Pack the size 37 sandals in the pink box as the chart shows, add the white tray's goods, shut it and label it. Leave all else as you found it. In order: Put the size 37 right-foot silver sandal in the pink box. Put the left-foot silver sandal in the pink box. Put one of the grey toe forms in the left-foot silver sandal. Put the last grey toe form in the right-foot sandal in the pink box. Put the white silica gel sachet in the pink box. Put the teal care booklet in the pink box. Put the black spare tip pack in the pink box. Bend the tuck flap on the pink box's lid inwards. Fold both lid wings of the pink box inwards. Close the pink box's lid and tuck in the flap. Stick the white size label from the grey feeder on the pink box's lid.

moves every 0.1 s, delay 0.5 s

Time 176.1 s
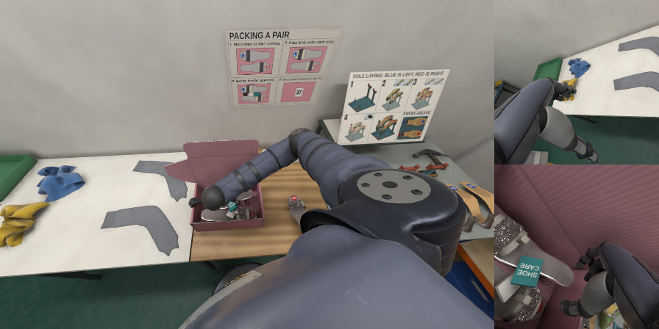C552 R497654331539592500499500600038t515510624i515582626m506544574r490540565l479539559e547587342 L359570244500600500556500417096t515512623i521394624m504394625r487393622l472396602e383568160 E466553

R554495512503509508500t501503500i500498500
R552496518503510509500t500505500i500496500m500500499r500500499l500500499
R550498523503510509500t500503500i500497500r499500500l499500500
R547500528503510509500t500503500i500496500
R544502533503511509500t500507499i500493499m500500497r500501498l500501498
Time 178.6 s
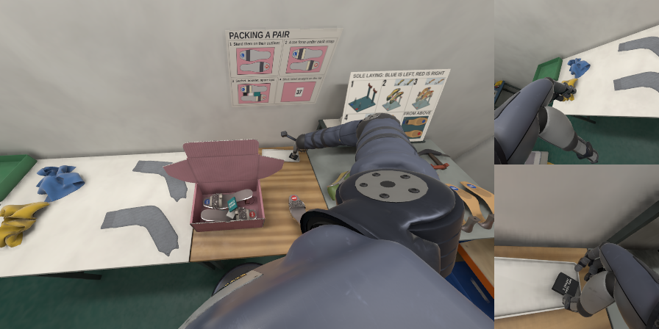C552 R569678409491599505552500586029t515517624i515577625m506544574r490540566l479539560e586573335 L358570244500600500556500417096t515512623i521394624m504394625r487393622l472396602e383568160 E466553

hold
hold
hold
hold
R500509501500502500500
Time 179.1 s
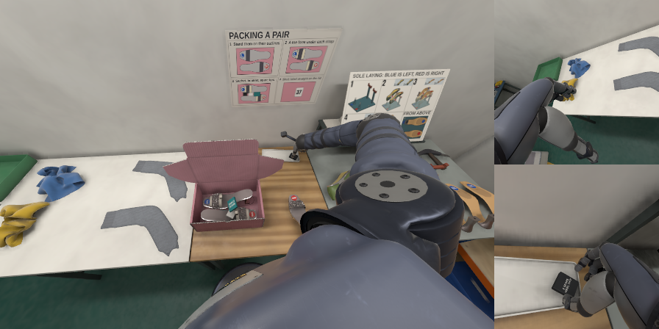C553 R569679409491599505552500586029t515517624i515577625m506544574r490540566l479539560e586573335 L358570244500600500556500417096t515512623i521394624m504394625r487393622l472396602e383568160 E466553

R500517502500503500500
R499517501
R500512501
R500506500
hold
hold
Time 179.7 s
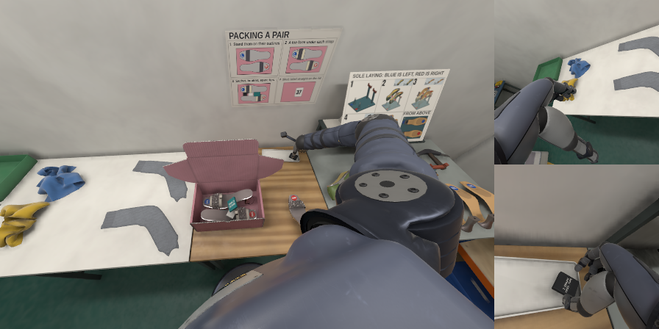C552 R569681409491599506553500585029t515517624i515577625m506544574r490540566l479539560e583576336 L358570244500600500556500417096t515512623i521394624m504394625r487393622l472396602e383568160 E466553

Rt500504500i500496500
Rt500505500i500495500
hold
Rt500504500i500495500
Ri500495500
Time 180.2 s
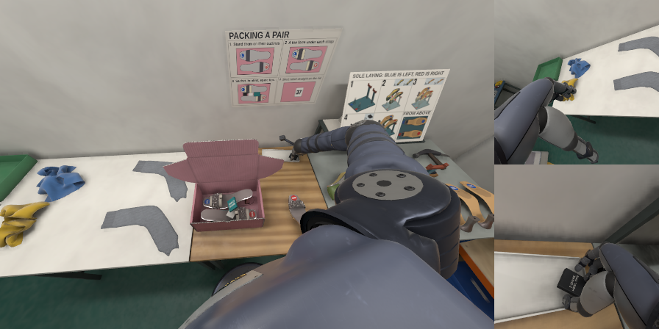C552 R568685410491599506554500584029t515517624i515577625m506544574r490540566l479539560e581579336 L358570244500600500556500417096t515512623i521394624m504394625r487393622l472396602e383568160 E466553

Rt500503501i500495500
Ri500497500
R500500500t500502500i501496499r500500499
R500494500t500504499i501494499m500500497r500500497l500500498
R500485497
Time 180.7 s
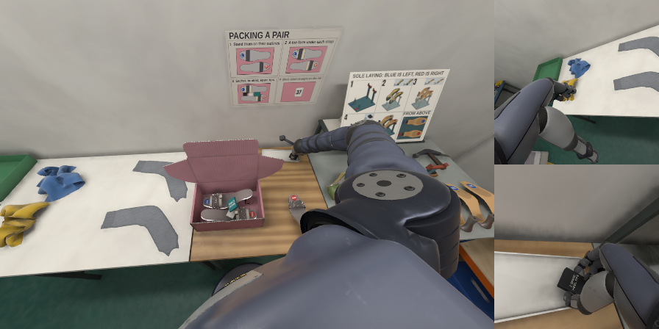C552 R569685410491599506554500584020t515523625i515571626m506544574r490540566l479539560e581579336 L358570244500600500556500417096t515512623i521394624m504394625r487393622l472396602e383568160 E466553

R501473486t500507499i500493499m500500497r500500497l501500497
R502466475m500500497r500500497
R502476480m500500497l501501497
Rm500500497r500501497
hold
Rm500500498l500501499
hold
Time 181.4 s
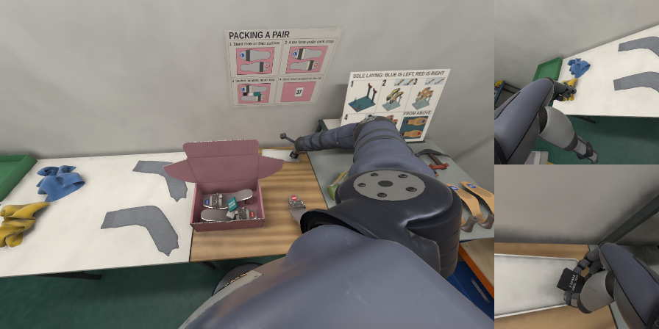C553 R569675404492599506554499584019t515523625i515570626m506544570r490540562l479539557e591570332 L358570244500600500556500417096t515512623i521394624m504394625r487393622l472396602e383568160 E466553

R500499499
R498494487500499500500
R495485468500498501500
R492479454499496501500
R489478450499495501500
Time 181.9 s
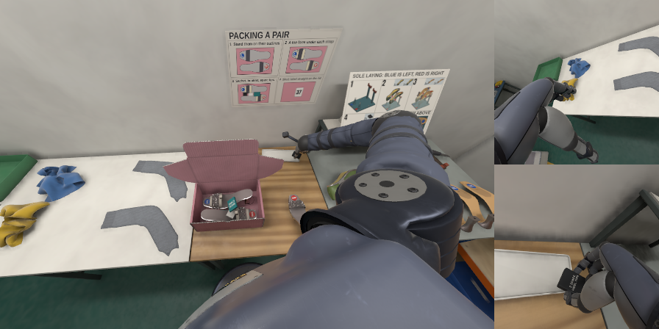C553 R569673402491599506554500584019t515523625i515570626m507544567r490541560l479540554e593568331 L358570244500600500556500417096t515512623i521394624m504394625r487393622l472396602e383568159 E466553

R486479450500494502500
R482481451500493503500
R478483452500492504500
R475484453501491505500
R472486455501490506500
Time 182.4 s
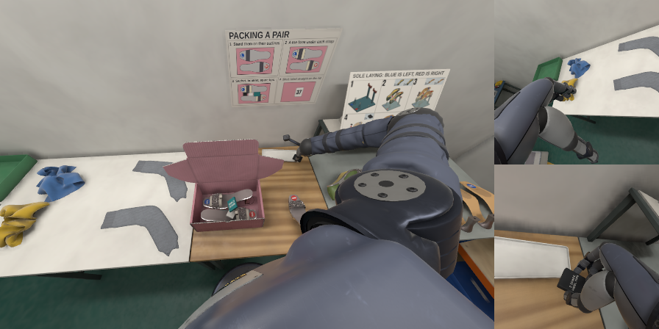C552 R566665385490599505549501587019t515523625i515570626m507544566r490541560l479541554e602561325 L358570244500600500556500417096t515512623i521394624m504394625r487393622l472396602e383568160 E466553

R469488456501489506500
R466490458501489507500
R463491460502489507500
R460492464502488507500
R456494469502487506500
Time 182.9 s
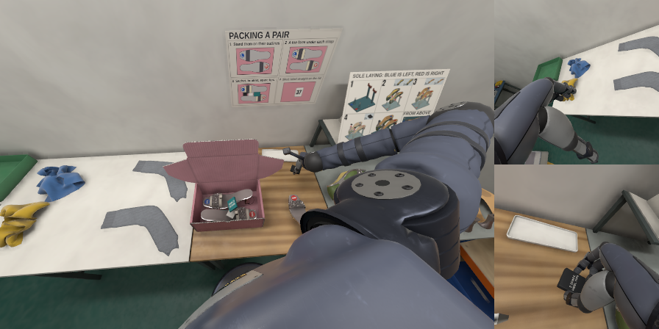C552 R553656359482598505535502594019t515523625i515570626m507544566r490541560l479541554e609553317 L358570244500600500556500417096t515512623i521394624m504394625r487393622l472396602e383568160 E466553

R453496474502487505500e483521518
R449497480502487504500e475525523
R447499487502488503500
R446502491502488502500
R445502494503488502500
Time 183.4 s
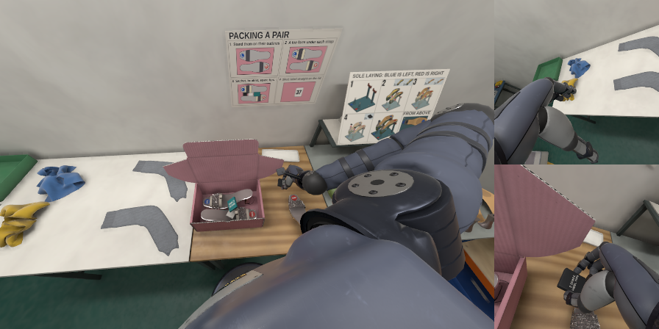C552 R534651340471596503516501599019t515523625i515570626m507544566r490541560l479541554e607558320 L358570244500600500556500417096t515512623i521394624m504394625r487393622l472396602e383568160 E466553

R445502495503488502500e460524520
R445502496502488502500e458520519
R445502496502488502500e457518516
R446504496502488502500e457516513
R447507496503489502500e456516510
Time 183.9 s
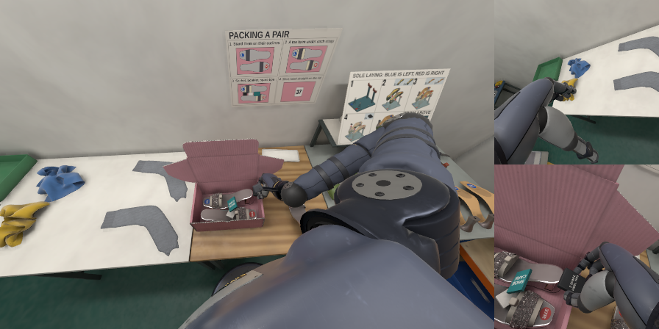C553 R505650331465594500492497600019t515523625i515570626m507544566r490541560l479541554e590573332 L358569244500600500556500417096t515512623i521394624m504394625r487393622l472396602e383568160 E466553

R458520497502491501500e463518504
R477538498501495501500e476522496
R493538499e488519492
R501520499
R502505500
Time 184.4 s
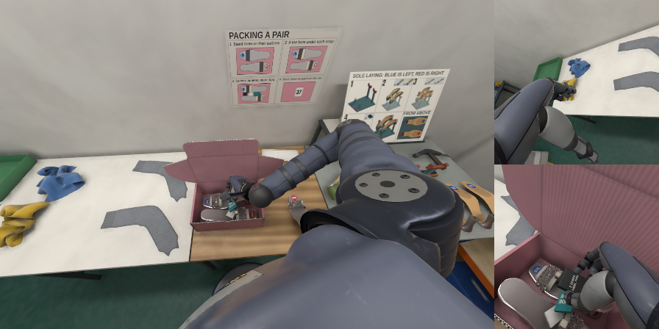C552 R475653329462593496470492595019t515523625i515570626m507544566r490541560l479541554e566583340 L358570244500600500556500417096t515512623i521394624m504394625r487393622l472396602e383568160 E466553

hold
hold
hold
hold
R501499501
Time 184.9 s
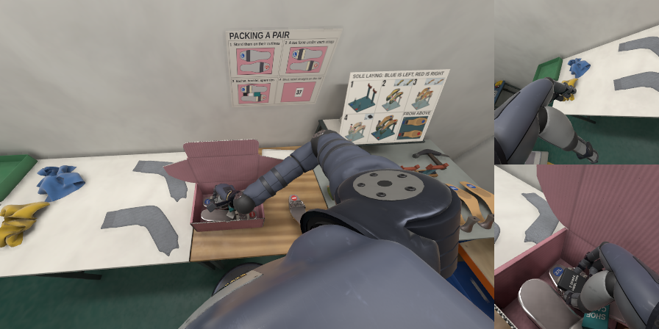C552 R466666328462592494464491593019t515523625i515570626m507544566r490541560l479541554e559590338 L358570244500600500556500417096t515512623i521394624m504394625r487393622l472396602e383569160 E466553

hold
hold
hold
R500504500
R501509500
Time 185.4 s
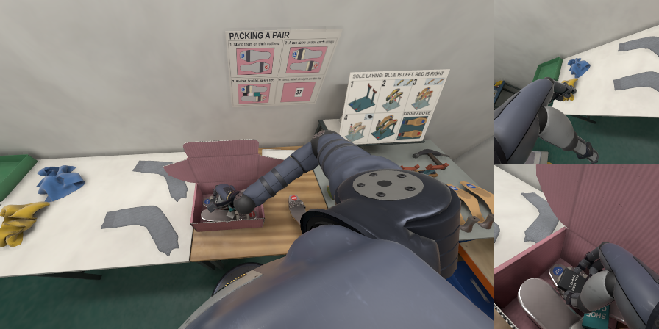C552 R466666328462592495464491593019t515523625i515570626m507544566r490541560l479541554e560590338 L358570244500600500556500417096t515512623i521394624m504394625r487393622l472396602e383569160 E466553

R501512499
R500511499t501505499i501495499r500501499
R500506500t500502500i500498500r500501500
R500502500t500499500i500501500r500499500
Rt500498500i500502500r500499500
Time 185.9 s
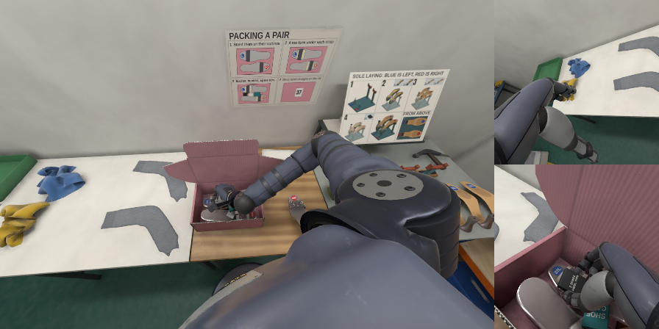C552 R466669328462592495464490593019t515523625i515570626m507544566r490541560l479541554e559591338 L358570244500600500556500417096t515512623i521394624m504394625r487393622l472396602e383569160 E466553

Rt500496500i500503500
Rt500495500i500504500
Rm500500504r500500502l500500502
Rm500500506r500500504l500500503
Rm500500506r500500504
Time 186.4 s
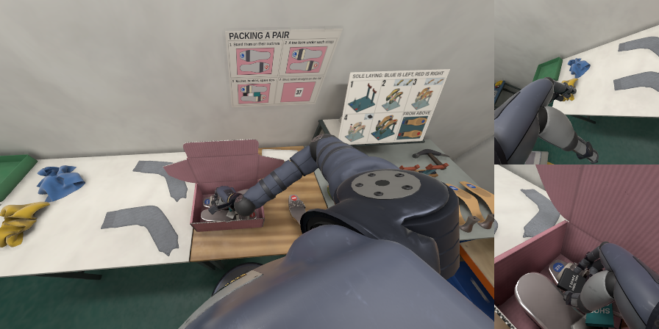C552 R466671328462592494464491593021t515522625i515572626m507544566r490540560l479541554e559593337 L358570244500600500556500417096t515512623i521394624m504394625r487393622l472396602e383569160 E466553

Rt500501500r500500504
Rm500500502r500500502l500500502
Rr500500502
hold
Rl500499501
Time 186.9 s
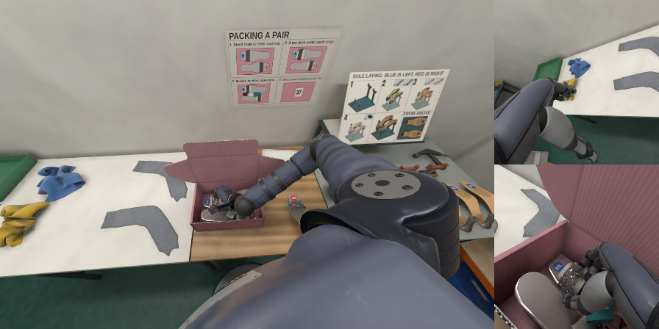C552 R466671328462592494464491593027t515517625i515576626m506543572r490540563l478541556e559593337 L358570244500600500556500417096t515512623i521394624m504394625r487393622l472396602e383569160 E466553

hold
R500497500
R500486500l501499501
R500473501e504486508
R500463501e504481510
R500457500500499498500t500497500i500503500e504479510
R497455499500498495500t500496500e498477511
R495455499500498492500t500497500e491475513
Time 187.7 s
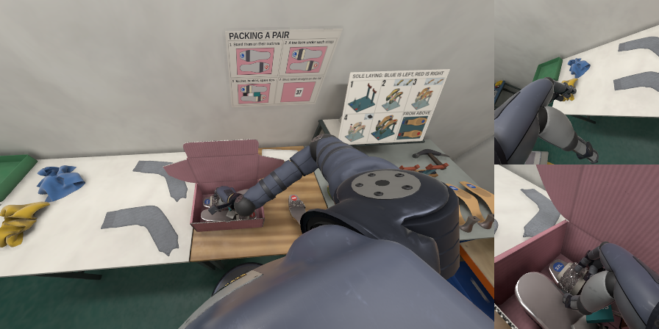C552 R466670328462592494464491593027t515518625i515576626m507543574r490540566l478540559e560592338 L358570244500600500556500417096t515512623i521394624m504394625r487393622l472396602e383569160 E466553

R494455498501497490500t500493500i500506500e484474513
R493455498501497488500t500497500i500503500e481473514
R493455499500497487500t500490500i500510500e477472512
R493459498500497488500e476473510
R496474498500497492500
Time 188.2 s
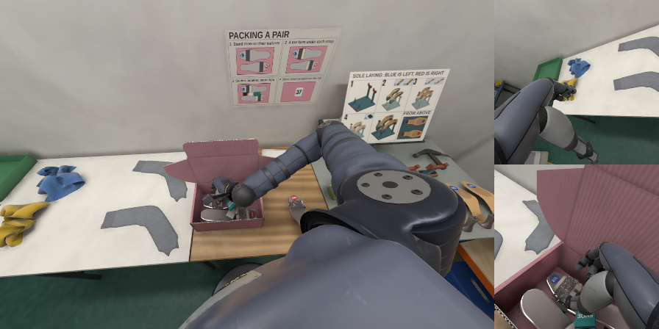C552 R466648328466594494462492592031t515516625i515578626m507543574r490540566l479539560e559580344 L358570244500600500556500417096t515512623i521394624m504394625r487393622l472396602e383568160 E466553

hold
R500499501500500500500
hold
R500500500 B500500499
B499500492
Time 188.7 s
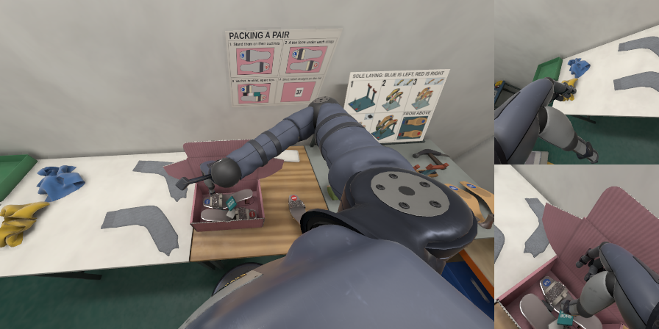C552 R463625327486599494456499590046t515505625i515589626m506543574r490540566l479539560e549567349 L359570244500600500556500417096t515512623i521394624m504394625r487393622l472396602e383568160 E466553

B498500480
R501500500 B496500465
L502499502 B494500451
R503500501 B492500440
B492500433
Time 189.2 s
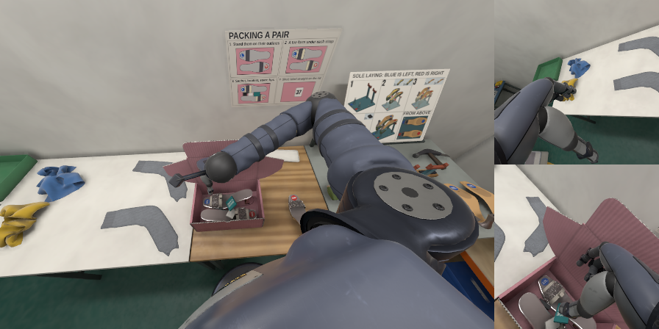C553 R463624327487599494456500590048t515504625i515589626m506543574r490540566l479539560e550566349 L358570244500600500556500417096t515512623i521394624m504394625r487393622l472396602e383568160 E466553

L501499500 B491500428
R500500500 L500500500 B491501427
B491501428
B492500434
B493500442
